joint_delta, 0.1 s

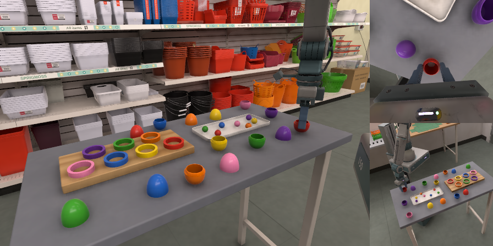R joints 28 37 -34 125 42 29 -94, 278 -338 37, -1 0 -100, -1 -100 0, 44. Torso joints 537. Base. Camera 291 424 304, 44 -82 -36, -89 -46 -4

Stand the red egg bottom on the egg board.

R457468462502462531544497 B500500500
